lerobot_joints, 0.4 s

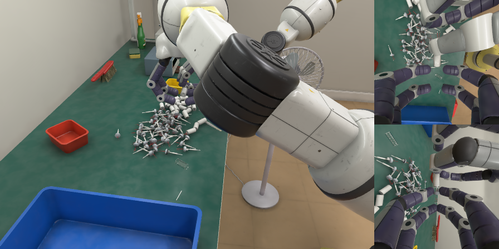R joints 135 10 -130 103 5 -19 137, 828 183 198, 61 71 -34, 27 22 94, 11, tips 30 -18 233, 29 18 233, -29 10 234, -29 -8 234. L joints 127 30 -110 79 -61 97 -106, 767 282 192, -1 2 -100, -87 -50 0, 29, tips 30 28 210, 29 -27 210, -29 -27 210, -29 27 210. Torso joints 352. Camera 249 948 663, 50 -67 -56, -80 -60 0
{"right_j1.pos": 135.0, "right_j2.pos": 10.4, "right_j3.pos": -130.4, "right_j4.pos": 103.4, "right_j5.pos": 4.7, "right_j6.pos": -18.9, "right_j7.pos": 136.7, "right_grip.pos": 5, "right_thumb_x.pos": 29.8, "right_thumb_y.pos": -18.3, "right_thumb_z.pos": 233.3, "right_index_x.pos": 29.5, "right_index_y.pos": 18.2, "right_index_z.pos": 233.4, "right_middle_x.pos": -29.5, "right_middle_y.pos": 10.2, "right_middle_z.pos": 233.8, "right_ring_x.pos": -29.5, "right_ring_y.pos": -8.5, "right_ring_z.pos": 234.0, "left_j1.pos": 127.4, "left_j2.pos": 30.1, "left_j3.pos": -109.5, "left_j4.pos": 78.6, "left_j5.pos": -61.3, "left_j6.pos": 96.6, "left_j7.pos": -105.5, "left_grip.pos": 14, "left_thumb_x.pos": 29.9, "left_thumb_y.pos": 27.7, "left_thumb_z.pos": 210.5, "left_index_x.pos": 29.5, "left_index_y.pos": -27.1, "left_index_z.pos": 210.4, "left_middle_x.pos": -29.5, "left_middle_y.pos": -27.2, "left_middle_z.pos": 210.3, "left_ring_x.pos": -29.5, "left_ring_y.pos": 27.2, "left_ring_z.pos": 210.4, "t1.pos": 352.0}

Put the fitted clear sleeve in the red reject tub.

{"right_j1.pos": 135.0, "right_j2.pos": 10.4, "right_j3.pos": -130.4, "right_j4.pos": 103.3, "right_j5.pos": 4.7, "right_j6.pos": -18.9, "right_j7.pos": 136.7, "right_grip.pos": 0, "right_thumb_x.pos": 29.7, "right_thumb_y.pos": 4.9, "right_thumb_z.pos": 222.5, "right_index_x.pos": 29.5, "right_index_y.pos": -15.2, "right_index_z.pos": 217.0, "right_middle_x.pos": -29.5, "right_middle_y.pos": -25.6, "right_middle_z.pos": 214.3, "right_ring_x.pos": -29.5, "right_ring_y.pos": 27.1, "right_ring_z.pos": 214.3, "left_j1.pos": 126.7, "left_j2.pos": 28.1, "left_j3.pos": -109.0, "left_j4.pos": 76.5, "left_j5.pos": -61.2, "left_j6.pos": 96.6, "left_j7.pos": -105.5, "left_grip.pos": 15, "left_thumb_x.pos": 29.9, "left_thumb_y.pos": 27.6, "left_thumb_z.pos": 210.5, "left_index_x.pos": 29.5, "left_index_y.pos": -26.8, "left_index_z.pos": 210.7, "left_middle_x.pos": -29.5, "left_middle_y.pos": -27.4, "left_middle_z.pos": 210.2, "left_ring_x.pos": -29.5, "left_ring_y.pos": 27.4, "left_ring_z.pos": 210.3, "t1.pos": 352.1}
